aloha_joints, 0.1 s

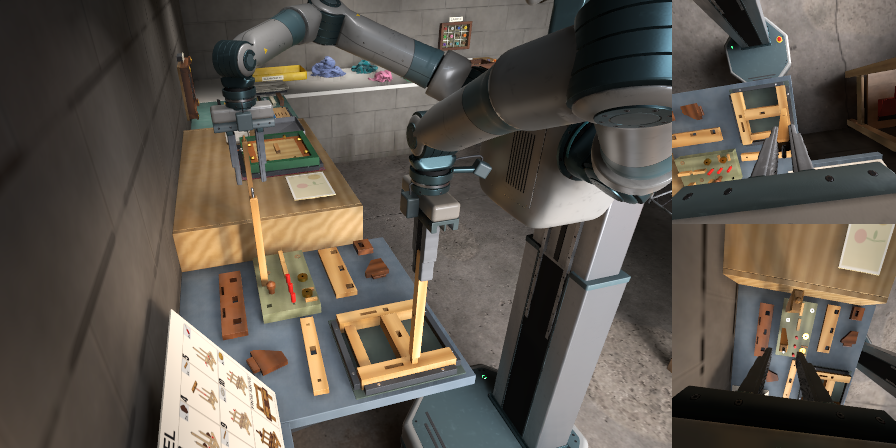R joints 118 30 -117 86 -64 81 -42, 664 -194 340, 0 1 -100, -100 -2 0, 44. L joints 130 35 -125 140 -75 61 -89, 394 166 271, 0 0 -100, 1 100 0, 17. Torso joints 794. Base. Camera 704 771 759, -21 -84 -50, -97 26 -3
[2.267, 0.614, -2.180, 2.449, -1.311, 1.058, -1.555, 0.14, 2.068, 0.521, -2.036, 1.508, -1.124, 1.409, -0.738, 0.34, 0.794, 0.000, 0.000, 0.000]

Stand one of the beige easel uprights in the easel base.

[2.250, 0.611, -2.188, 2.454, -1.341, 1.049, -1.539, 0.00, 2.068, 0.521, -2.036, 1.507, -1.124, 1.410, -0.738, 0.34, 0.794, 0.000, 0.000, 0.000]
